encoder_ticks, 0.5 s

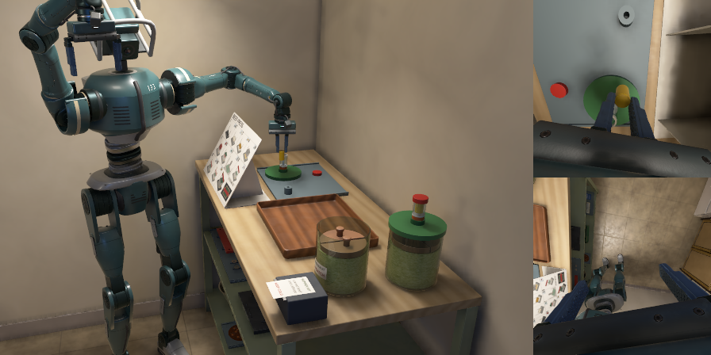R joints 155 18 -144 49 -32 115 -166, 451 -258 1473, 0 0 -100, 0 -100 0, 110. L joints 89 112 -99 106 -92 79 -44, 247 574 1014, 1 -1 -100, -62 -79 0, 22. Torso joints 501. Base. Camera 1792 -778 1721, -72 59 -38, 63 77 0
3809,2252,409,2610,1689,3355,165,110,3056,3320,920,3249,1002,2950,1544,22,501,0,0,2048

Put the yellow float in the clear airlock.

3808,2252,409,2610,1689,3355,165,110,3052,3392,940,3164,1024,2969,1261,20,501,0,0,2048
